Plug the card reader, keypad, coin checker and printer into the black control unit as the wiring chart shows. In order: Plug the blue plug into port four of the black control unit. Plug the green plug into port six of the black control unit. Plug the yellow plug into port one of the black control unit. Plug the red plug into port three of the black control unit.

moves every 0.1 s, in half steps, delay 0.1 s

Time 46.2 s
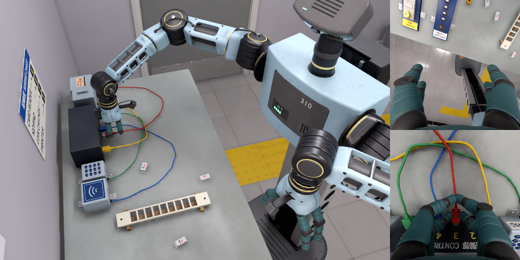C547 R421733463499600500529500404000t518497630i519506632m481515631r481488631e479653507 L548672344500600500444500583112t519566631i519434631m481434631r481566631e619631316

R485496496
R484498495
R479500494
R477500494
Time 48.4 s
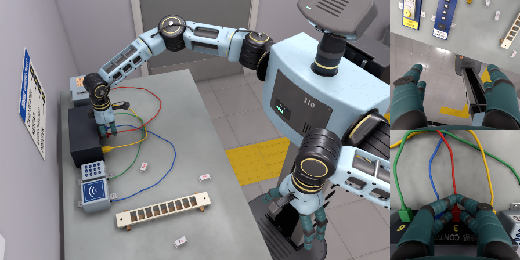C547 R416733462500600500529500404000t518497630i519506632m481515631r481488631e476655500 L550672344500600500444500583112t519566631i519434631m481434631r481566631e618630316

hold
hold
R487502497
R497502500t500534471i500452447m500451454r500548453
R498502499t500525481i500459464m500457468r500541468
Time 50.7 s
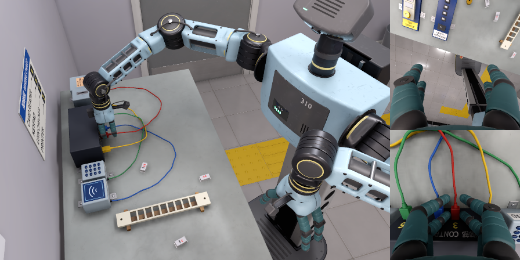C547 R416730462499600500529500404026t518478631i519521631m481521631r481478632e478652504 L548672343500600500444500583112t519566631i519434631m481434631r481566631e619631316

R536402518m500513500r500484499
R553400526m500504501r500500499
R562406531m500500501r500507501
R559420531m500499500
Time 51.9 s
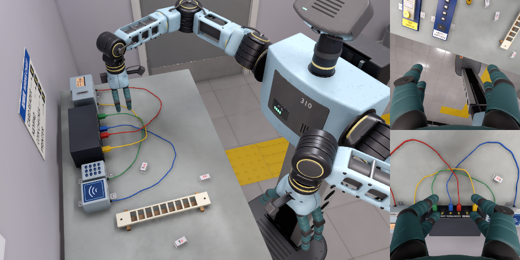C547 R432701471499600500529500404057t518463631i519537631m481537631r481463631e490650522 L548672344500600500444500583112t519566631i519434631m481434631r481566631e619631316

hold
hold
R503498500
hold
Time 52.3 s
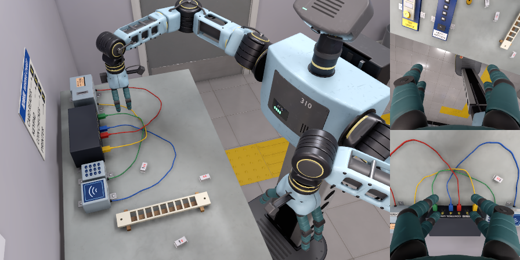C547 R432701471499600500529500404057t518463631i519537631m481537631r481463631e490650522 L548672344500600500444500583112t519566631i519434631m481434631r481566631e619631316

hold
hold
hold
hold
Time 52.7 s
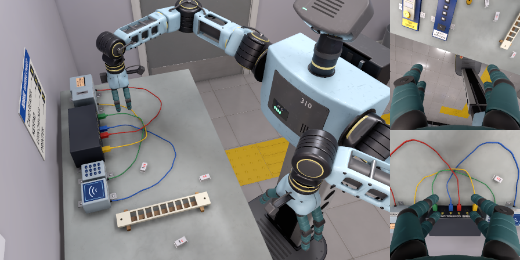C547 R432701471499600500529500404057t518463631i519537631m481537631r481463631e490650522 L548672344500600500444500583112t519566631i519434631m481434631r481566631e619631316

done
